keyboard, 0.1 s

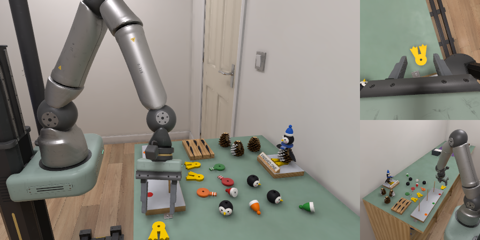R -53 418 485, -3 91 -42, -100 0 6, 58. Base. Camera 485, 0 35 94, 100 0 0

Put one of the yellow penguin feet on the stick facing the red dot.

> f12 w1
